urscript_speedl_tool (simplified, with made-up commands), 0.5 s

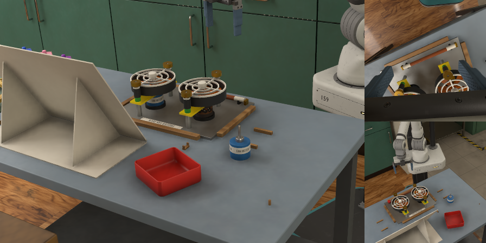R 78 495 1573, 0 100 0, 59 0 -81, 110. Base. Camera 699, -3 44 90, 100 7 0

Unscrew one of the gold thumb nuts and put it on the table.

speedl(in_tool([0.001, -0.002, 0.000, 0.00, 0.00, 0.00]), a=5)
rq_move(0)
set_base([0.092, -0.006, 0.216])
